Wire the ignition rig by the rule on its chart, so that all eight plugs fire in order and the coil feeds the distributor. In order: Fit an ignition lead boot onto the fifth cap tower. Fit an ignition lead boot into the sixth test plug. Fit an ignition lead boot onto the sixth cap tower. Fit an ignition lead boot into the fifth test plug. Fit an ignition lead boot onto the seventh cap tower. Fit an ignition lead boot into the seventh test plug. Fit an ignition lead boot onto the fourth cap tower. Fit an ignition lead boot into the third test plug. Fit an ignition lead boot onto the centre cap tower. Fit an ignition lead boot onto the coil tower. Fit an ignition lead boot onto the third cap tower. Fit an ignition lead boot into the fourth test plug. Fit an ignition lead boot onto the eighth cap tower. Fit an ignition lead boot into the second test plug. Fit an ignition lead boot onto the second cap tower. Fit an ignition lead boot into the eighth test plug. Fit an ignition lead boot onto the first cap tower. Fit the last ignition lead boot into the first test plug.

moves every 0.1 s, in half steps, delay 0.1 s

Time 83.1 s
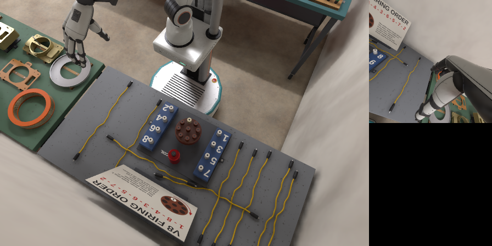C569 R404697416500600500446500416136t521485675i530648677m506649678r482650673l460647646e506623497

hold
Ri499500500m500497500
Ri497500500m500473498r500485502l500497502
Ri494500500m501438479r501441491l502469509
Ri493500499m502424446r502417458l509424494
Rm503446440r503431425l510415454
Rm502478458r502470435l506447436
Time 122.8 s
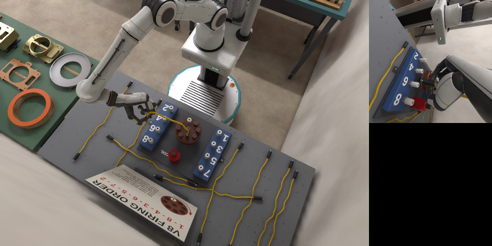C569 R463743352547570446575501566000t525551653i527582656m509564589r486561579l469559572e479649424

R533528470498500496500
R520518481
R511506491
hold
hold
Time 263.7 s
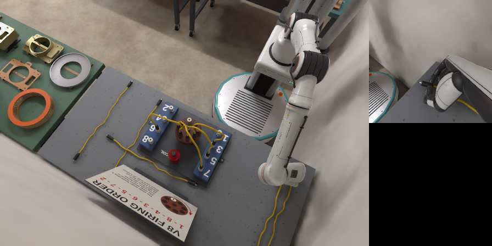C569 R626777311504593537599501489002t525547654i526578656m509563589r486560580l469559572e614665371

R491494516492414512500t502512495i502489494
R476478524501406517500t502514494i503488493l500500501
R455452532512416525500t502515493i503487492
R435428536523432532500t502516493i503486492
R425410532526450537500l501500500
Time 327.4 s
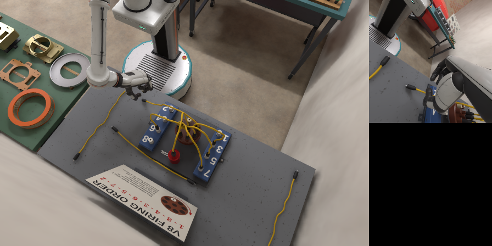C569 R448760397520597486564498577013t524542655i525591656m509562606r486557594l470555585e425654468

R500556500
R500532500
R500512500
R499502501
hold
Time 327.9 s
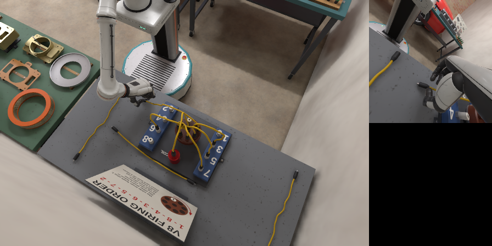C569 R448772396516598488563499578013t524542655i525591656m509562606r486557594l470555585e426658465

hold
R499508501499498499500
R500520500497498494500
R500526500497498494500
R500522500497498497500
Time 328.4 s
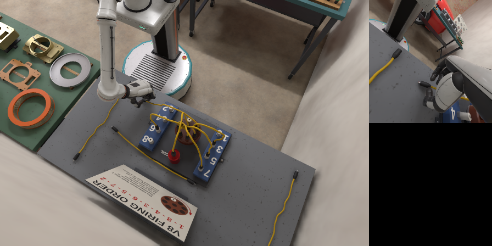C569 R448775396519597487562499578013t524542655i525591656m509562606r486557594l470555585e425660465

R500516500
R500512503
R500506503
hold
hold
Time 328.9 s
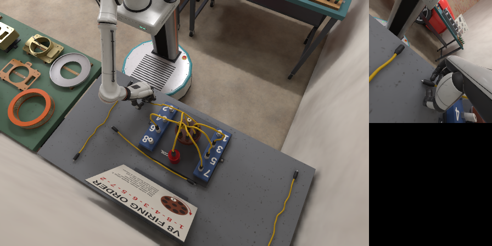C569 R448779396519597486562499579013t524542655i525591656m509562606r486557594l470555585e425662464

Rt500503500i500497500
Rt500506500i500495500
hold
Ri501495500
Rt500502500i501495500
Rt500502500i501495500
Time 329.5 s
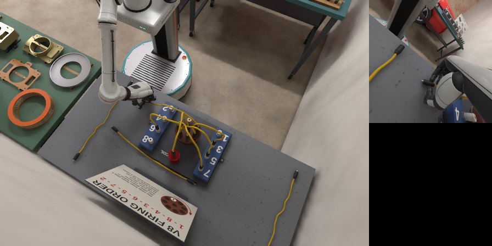C569 R448779396519597486562499579004t524548655i526585657m509562605r486557594l470555585e425662464

Rt500498499i500499499
Rt501504497i501495497m500500498r500500498l500500498
Rt502511494i502489494m500499495r500500496l501500496
Rt502515493i502486493r500500496
Rm500500495r500500496l501501496
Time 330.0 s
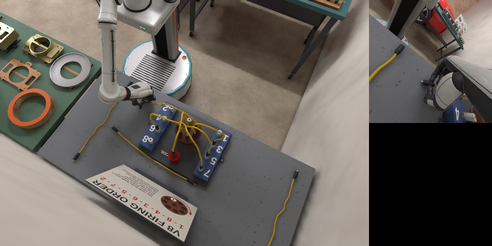C569 R448779396519597486562499579000t525551653i526582656m509561601r486557590l470555581e425662464

Rt501514495i502486493m500500495r500500496l501501496
Ri503486493r500501496
Rm500500496r500501496l500501497
Ri503485492m500500496r499501496l500501497
hold
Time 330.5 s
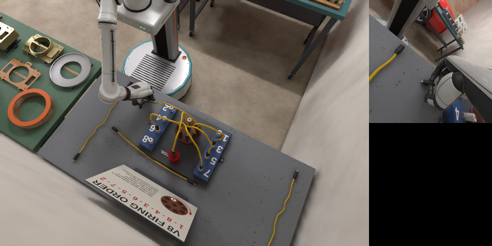C569 R448779396519597486562499579000t525552653i526582656m509561595r486557584l470557577e425662464

Rt502512495m500501496r499501497l500501497
hold
hold
R500492500m500502498r500502498l500501498
R503480500
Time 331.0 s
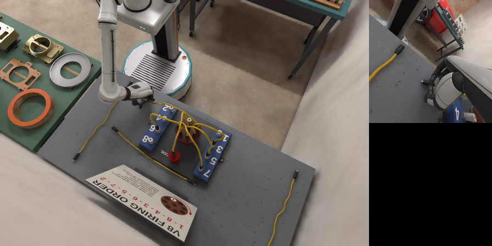C569 R448779396519597486562499579000t525551653i526582656m509563590r486558581l469558573e425662464

R507464495499500499500
R511450491497502497500r500502499
R515434481490508491500
R518420471481516482500
R521412462475520477500
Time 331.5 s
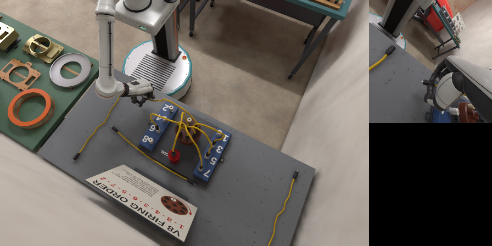C569 R452766391523595480565501576000t525551653i526582656m509564589r486561579l469559572e425657466

R528408455472522474500
R542418449469524472500
R558436445465526470500
R564462445468524473500
R561484445475520477500
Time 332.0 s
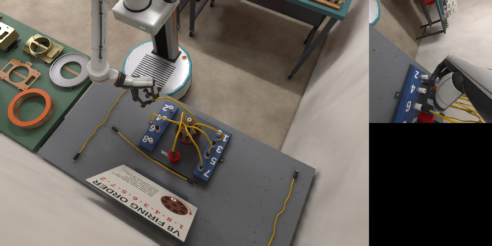C569 R466744374536575445582501557000t525551653i526582656m509564589r486561579l469559572e425642477

R549508450484512485500
R534524460
R520524469496502496500
R515518478
R509510490
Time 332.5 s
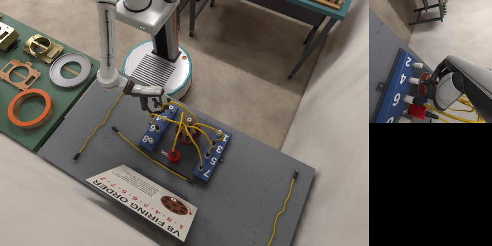C569 R475748362538569438586499551000t525551653i526582656m509564589r486561579l469559572e427649471

Rt501512496i503484491
hold
hold
hold
R503502500
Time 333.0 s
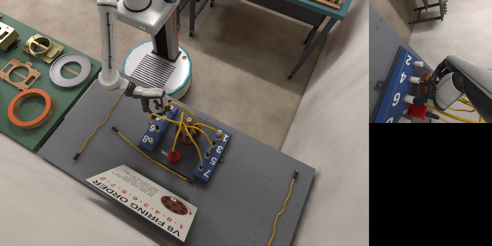C569 R476749362538568438586499551001t525551653i526582656m509564589r486561579l469559572e428649471

R508508497
R511514497
R513514498
R513512498
R511508497
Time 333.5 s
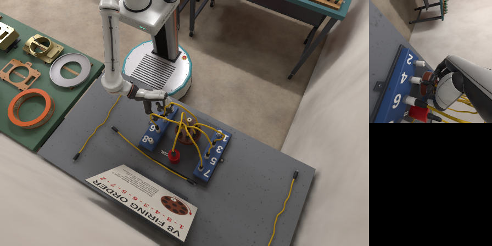C569 R479752360538568438586499552001t525551653i526582656m509564589r486561579l469559572e429652469

R510504495
R510502498499500499500
R500502506490500491500
R492502512481502482500
R486500512478502477500
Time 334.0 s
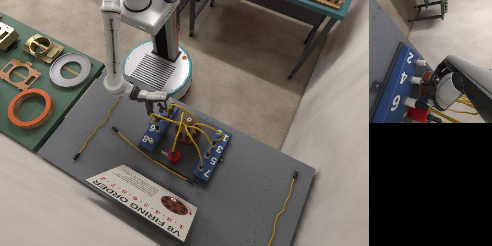C569 R480753360542561433586497551001t524551653i526582656m509564589r486561579l469559572e428653469

R488502510478500477500
R488504510478500477500
R489504512479500478500
R492504509485500487500
hold
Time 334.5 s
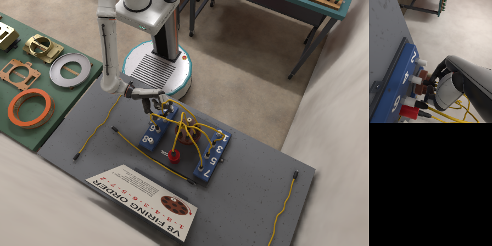C569 R478752361550541424585490551001t524551653i526582656m509564589r486561579l469559572e424655468

R499502501499500499500
hold
hold
hold
R499508501501500499500
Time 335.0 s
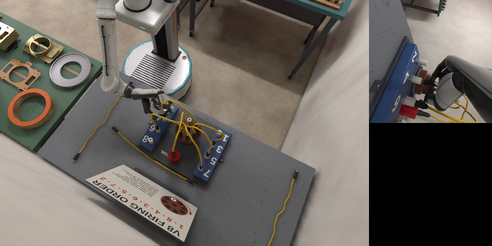C569 R478752361551539423585490551001t524551653i526582656m509564589r486561579l469559572e424656467

R500514500503500494500
R500518500503500494500
R499520501503500494500
R499522501
R499520501501500499500
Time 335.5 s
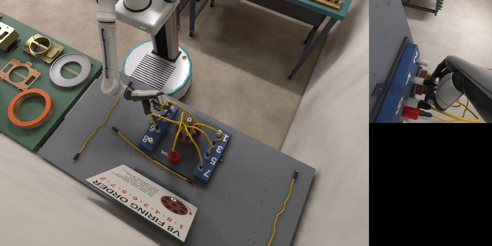C569 R478754361552539424585485551000t523552653i526582656m509564589r486561579l469559572e423659465

Rt504513495i503485493
hold
hold
R499510501
R499504501
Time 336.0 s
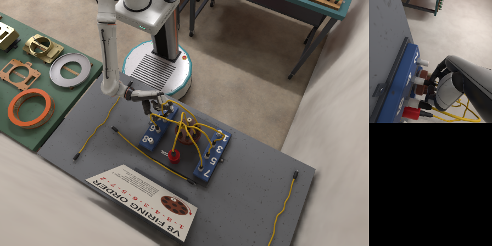C569 R478754361552539424585485551000t522552652i526582656m509564589r486561579l469559572e423659465

R499500501
R499498501
R499498501
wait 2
Rt501507497i501492496
Rt499500500i500499500
Rt500499500i500501500
Rt500498500i500501500
Rt501498500i500502500
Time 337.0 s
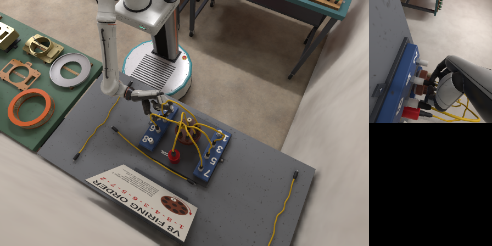C569 R478754361552539424585485551003t523550653i526584657m509564589r486561579l469559572e423658466

Rt501497500i500502500
Rt501495501i499506500m500498506r500498505l501498505
Ri499506499m500497510l500498504
Ri499503500m500497511r500497510l501497508
Rm499500509l501499505
Rm499501506r500500505
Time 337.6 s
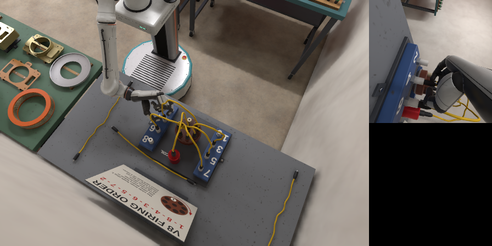C569 R478754361552539424585485551010t524544654i525591656m509561599r486559585l469557577e423659466

Rm500500503r500500503l500500502
Rm500500502r500500503l500500502
Rl500500502
R495496509m500501501r500499502l501500502
R491496516l501500502
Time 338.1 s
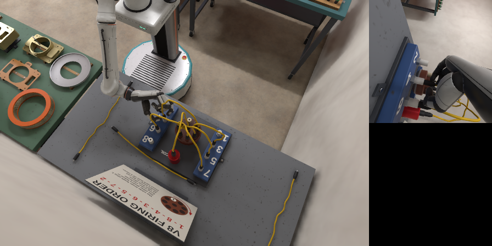C569 R478754361552539424585485551011t524544654i525590657m509561605r486558592l469556582e423659466

R484494526
R476490541
R470484554l500499501
R470478554
R474478544
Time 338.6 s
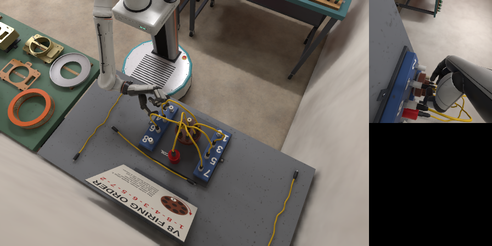C569 R473752369552539424585485551011t524544654i525590657m509562605r486557594l470556584e421652469

R484484529
R492490517
hold
hold
hold
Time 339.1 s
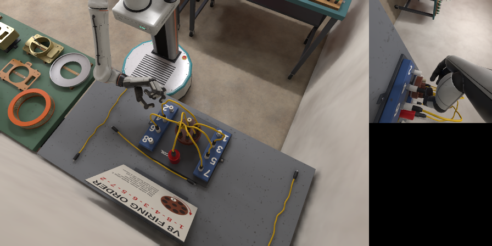C569 R469749376552539424585485551011t524544654i525590657m509562605r486557594l470555585e419647474

B495499500
B483499500
B469499500
B463500500
B468500500
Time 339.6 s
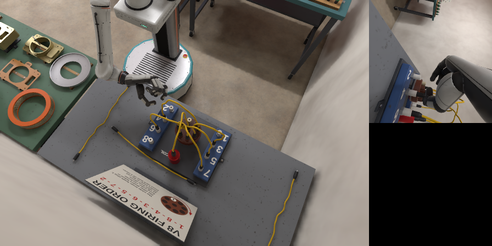C569 R473749385553539425585485551011t524544654i525590657m509562605r486557594l470555585e424647484

B482500500
hold
hold
hold
hold
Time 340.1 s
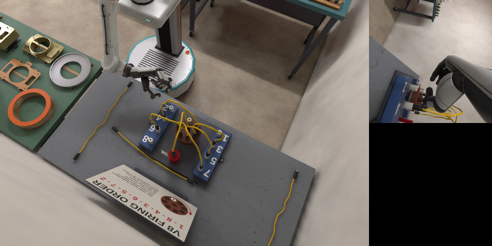C569 R476749390552539424585485551011t524544654i525590657m509562605r486557594l470555585e426647488

R491498510502502504500t501498501i500501500
R475502515508502510500
R454506523515502516500
R435508533519506523500
R416512548517512537500
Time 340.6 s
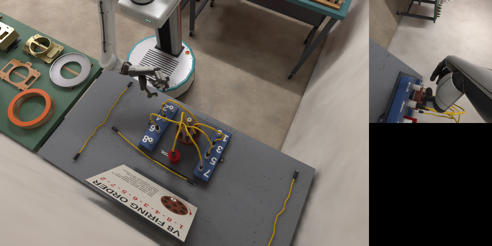C569 R469751394547549427587489548013t525542655i525591657m509562605r486557594l470555585e423641492

R406512555514516550500
R398510556518520549500
R396506549524526539500
R415504531535532518500
R437502516545538501500
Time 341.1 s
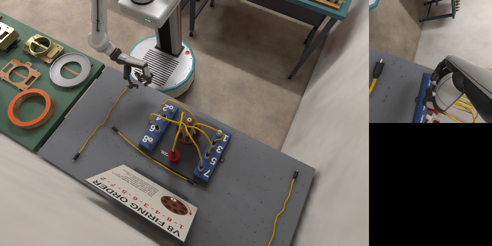C569 R443756406515571431593514535013t525542655i525591657m509562605r486557594l470555585e423629506

R455504505550538489500
R469504501549536482500
R475504504550534481500
R478504507550532481500
R478506510552532482500
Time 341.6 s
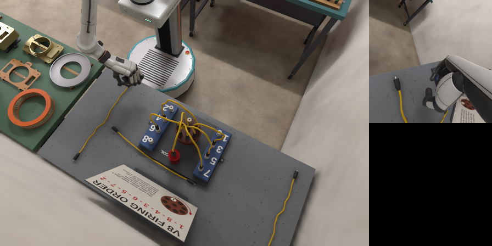C569 R431758410506594466600495505013t525542655i525591657m509562605r486557594l470555585e419633502

R478508512553532483500
R475508515555532488500
R473510518555532490500
R470518521556532495500
R470532527555530496500
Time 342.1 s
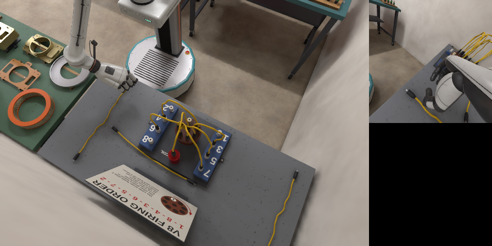C569 R423761416517597519594490467013t525542655i525591657m509562605r486557594l470555585e410649490

R481552526537520498500
R495568523518510501500
R506556517507504501500
R505534510
R502512507
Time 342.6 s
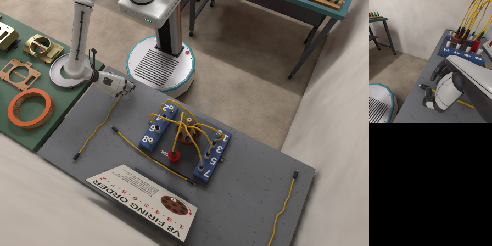C569 R421775422522589540589500454013t525542655i525591657m509562605r486557594l470555585e407660485

R500502503
hold
hold
R502508504
R503518506
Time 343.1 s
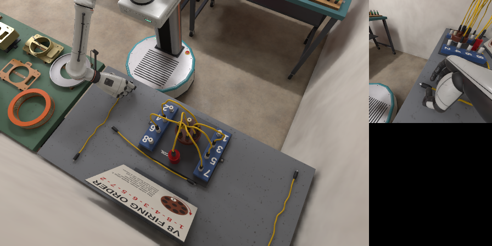C569 R421776423521589540589500454013t525542655i525591657m509562605r486557594l470555585e407659485

R503522506
R503520506
R503518506
R502514504
R500504503
